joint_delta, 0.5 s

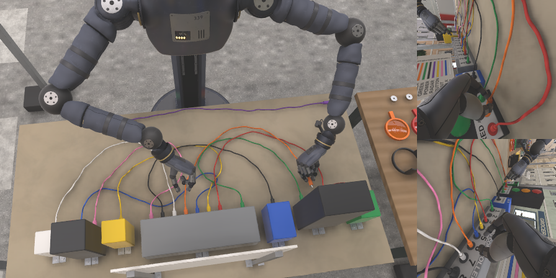R joints 66 42 -93 108 30 -35 -19, 563 -72 115, 73 -9 -67, -1 99 -14, 11, tips 15 28 124, 15 65 125, 6 44 74, -10 40 66, -21 39 60. L joints 43 72 -75 87 -39 17 38, 559 395 53, 74 15 -66, -10 99 11, 1, tips 14 -35 124, 16 -59 125, 7 -45 62, -10 -43 55, -22 -42 51. Torso joints 772. Base. Camera 867 -47 1274, -38 6 -92, 11 99 2

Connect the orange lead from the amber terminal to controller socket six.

R500500500500500500500501t500501500i500500500m500500500r500500499l500500499 L558433487392462583505499t501491498i501508498m500500500r500500501l501501501 B500500500
